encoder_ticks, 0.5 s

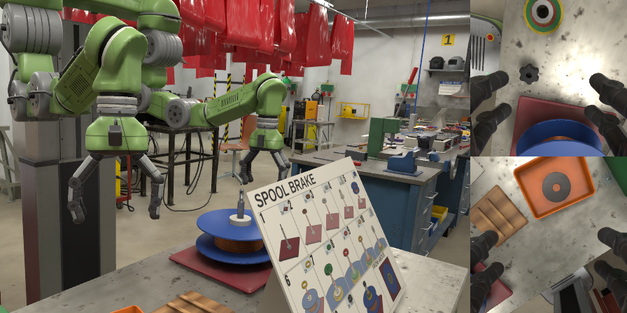R joints 11 2 84 27 125 138 -118, 565 -297 1050, 8 -5 -100, -58 -81 0, 96, tips 18 -56 146, 18 56 147, -18 56 147, -18 -56 146. L joints 5 -18 83 49 120 148 -53, 492 231 997, 1 -1 -100, 98 22 0, 78, tips 19 47 147, 18 -47 147, -18 -47 147, -18 47 147. Torso joints 774. Base. Camera 1067 -647 1254, -60 78 -18, 78 62 5
2168,2072,3001,2357,3471,3622,700,96,18,-56,146,18,56,147,-18,56,147,-18,-56,146,2106,1838,2993,2603,3415,3736,1448,78,19,47,147,18,-47,147,-18,-47,147,-18,47,147,774,0,0,2048

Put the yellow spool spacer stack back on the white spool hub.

2168,2072,2998,2359,3472,3619,702,96,18,-56,146,18,56,147,-18,56,146,-18,-56,146,2231,1804,2915,2670,3473,3652,1577,82,19,49,147,18,-48,147,-18,-49,147,-18,48,147,775,0,0,2048
